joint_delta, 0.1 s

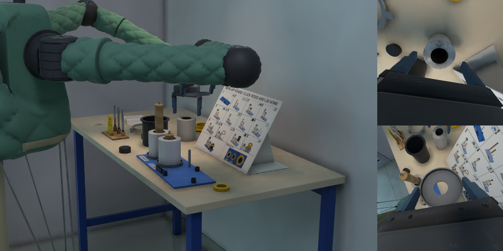R joints 91 61 -92 125 -93 51 2, 685 -152 288, 28 54 -79, 89 -45 0, 103. L joints 103 28 -125 87 105 -62 78, 871 139 128, 0 0 -100, 44 -90 0, 108. Torso joints 682. Base. Camera -720 -1828 697, 61 75 -24, 78 -63 0

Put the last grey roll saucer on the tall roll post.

R497476493532474462531490 L502500501501501498500500 T497 B500500500
